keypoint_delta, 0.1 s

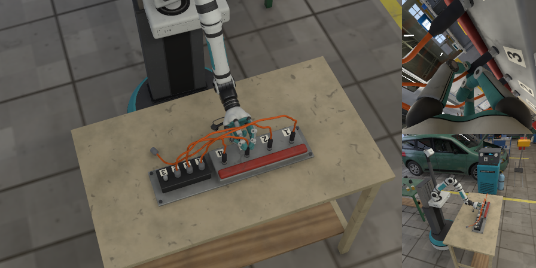R 89 1716 1048, 30 30 -91, 95 0 31, 12, tips 0 -8 145, -20 6 93, 8 18 148, -7 13 145, -39 -12 147. Base. Camera 2618, -4 84 54, 100 4 0

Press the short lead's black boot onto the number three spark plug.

R500508501512503506489503498t500519486i500500500m496488494r507487492l500500500 B500500500
